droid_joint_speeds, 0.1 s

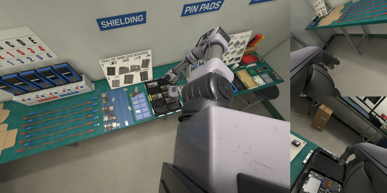R joints -64 74 102 109 -47 -133, 30 -476 68, -1 0 -100, -37 93 0, 30, tips 15 15 109, 24 78 110, 5 44 73, -11 40 66, -27 38 59. L joints -43 43 134 9 -52 37, 299 360 194, 0 0 -100, -100 0 0, 96, tips 15 12 123, 26 -105 124, 5 -106 125, -16 -106 122, -40 -102 103. Torso joints 614. Base. Head -76 66. Camera 174 -58 900, 10 -40 -91, -97 -24 0

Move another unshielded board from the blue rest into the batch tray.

[0.03, -0.06, 0.02, -0.09, -0.04, 0.05, 0.68, 0.000, 0.000, 0.000, 0.000, 0.000, 0.000, 0.000, 0.000, 0.000, 0.000, 0.000, 0.000, 0.000, 0.000, 0.000, -0.06, 0.13, -0.01, -0.03, 0.07, 0.14, 0.00, 0.000, 0.000, 0.000, 0.000, 0.000, 0.000, 0.000, 0.000, 0.000, 0.000, 0.000, 0.000, 0.000, 0.000, 0.000, 0.000, -0.001, 0.017, 0.04, 0.00, 0.00]
